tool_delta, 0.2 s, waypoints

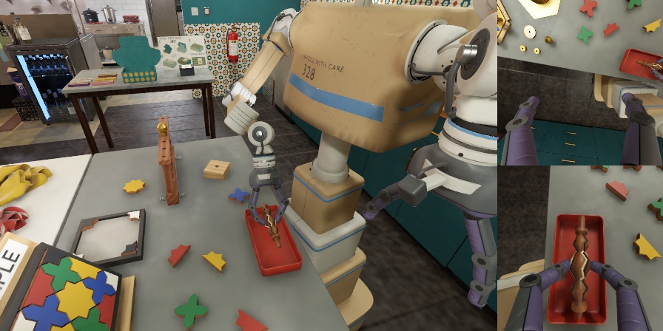R 60 520 507, 10 87 -49, -98 0 -21, 25, tips 0 -21 146, 0 21 146. L 223 278 222, 0 100 0, -47 0 88, 126, tips 0 75 146, 0 -74 147. Base. Camera 599, 0 56 83, 100 0 0

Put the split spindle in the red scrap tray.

R500499501500500500486t500511496i500482493 L500500500500500500500
